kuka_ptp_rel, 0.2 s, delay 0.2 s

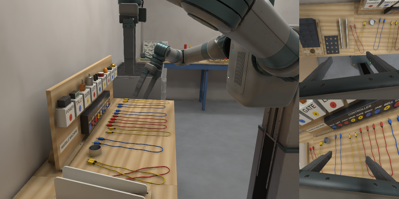R joints 49 64 -49 139 63 -83 93, 508 -270 209, 42 21 -88, -37 -85 -37, 128. L joints 116 44 -88 107 -66 103 -114, 532 227 457, 0 0 -100, 0 -100 0, 128. Torso joints 786. Base. Camera 492 925 583, -2 -95 -31, -100 2 1

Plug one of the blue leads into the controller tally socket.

R: PTP_REL {A1 5.04, A2 -4.02, A3 -6.24, A4 -0.08, A5 -4.48, A6 -3.48, A7 0.22}
